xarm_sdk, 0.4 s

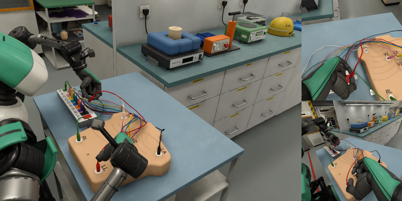R 310 -286 997, -34 60 -72, 87 50 0, 6, tips 18 32 107, 18 62 108, 7 43 74, -10 41 66, -21 39 59. L 409 40 963, -37 -48 -80, -86 -14 49, 1, tips 17 -36 106, 18 -58 108, 7 -45 63, -10 -43 56, -22 -42 51. Base. Camera 95 -792 1523, 51 68 -53, 82 -57 5
right.set_servo_cartesian([310.3, -286.5, 996.5, 179.8, -43.6, 120.1])
right.set_gripper_position(51)
right.move_thumb(17.7, 32.0, 106.7)
right.move_index(17.7, 62.4, 108.2)
right.move_middle(6.6, 43.2, 74.3)
right.move_ring(-9.9, 40.5, 65.7)
right.move_little(-21.5, 39.0, 59.2)
left.set_servo_cartesian([409.0, 40.2, 963.4, 148.5, -20.9, -68.1])
left.set_gripper_position(9)
left.move_thumb(17.5, -35.7, 106.0)
left.move_index(18.3, -58.5, 107.7)
left.move_middle(6.7, -44.9, 62.8)
left.move_ring(-9.9, -43.1, 55.8)
left.move_little(-21.9, -41.9, 51.1)
base.move(0.0, 0.0, 0.0)

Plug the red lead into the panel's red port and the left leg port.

right.set_servo_cartesian([310.2, -286.6, 996.2, 179.9, -43.5, 120.0])
right.set_gripper_position(50)
right.move_thumb(17.3, 31.8, 107.0)
right.move_index(17.8, 62.5, 108.5)
right.move_middle(6.6, 43.6, 73.6)
right.move_ring(-10.0, 40.6, 65.1)
right.move_little(-21.2, 39.0, 59.1)
left.set_servo_cartesian([409.5, 42.3, 965.9, 152.8, -30.0, -79.7])
left.set_gripper_position(0)
left.move_thumb(17.4, -40.1, 104.0)
left.move_index(19.7, -52.3, 104.2)
left.move_middle(6.7, -45.0, 62.8)
left.move_ring(-9.9, -42.6, 56.1)
left.move_little(-21.1, -41.0, 51.6)
base.move(-0.1, 0.0, 0.0)
